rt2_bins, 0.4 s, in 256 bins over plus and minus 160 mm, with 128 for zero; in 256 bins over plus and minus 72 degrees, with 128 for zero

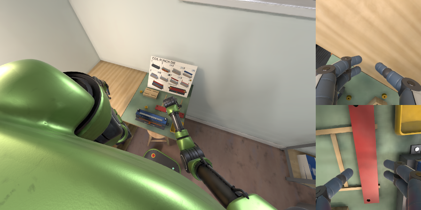R 510 158 56, 0 0 -100, -99 -17 0, 58, tips 0 -38 145, 12 37 147, -12 37 147. L 319 636 158, 0 0 -100, 77 64 0, 25, tips 0 22 146, 12 -20 146, -12 -21 147. Base. Head 30 60. Camera 91 36 872, 43 25 -87, 50 -87 0

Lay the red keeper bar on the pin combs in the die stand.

0 129 129 122 127 128 129 138 128 128 128 128 128 128 128 128 128 128 128 128 128 128 128 204 128 128 128 128 128 128 128 128 128 128 128 128 128 128
